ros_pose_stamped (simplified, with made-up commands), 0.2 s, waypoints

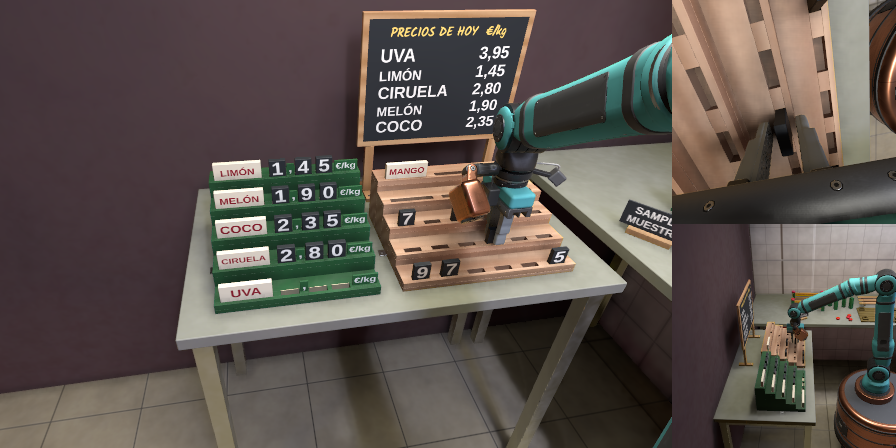R 599 137 21, -1 -1 -100, -91 -42 1, 26. Camera -169 280 526, 80 20 -57, 25 -97 2
pose: {position: {x: 0.5987, y: 0.1374, z: 0.0210}, orientation: {x: 0.843, y: -0.538, z: -0.001, w: 0.004}}
gripper: {position: 0.0260}

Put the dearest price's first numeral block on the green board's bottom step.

pose: {position: {x: 0.5990, y: 0.1375, z: 0.0210}, orientation: {x: 0.842, y: -0.539, z: 0.000, w: 0.004}}
gripper: {position: 0.0000}
